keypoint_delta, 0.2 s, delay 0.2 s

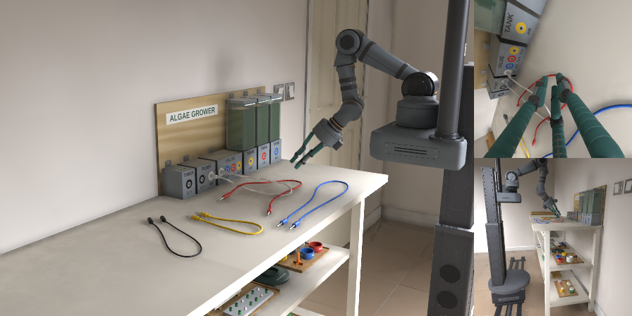R 228 480 1862, -65 74 17, 58 33 75, 22. Base. Camera 1414, 0 24 97, 100 1 0

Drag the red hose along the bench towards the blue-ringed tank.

R495545498503501503498498496
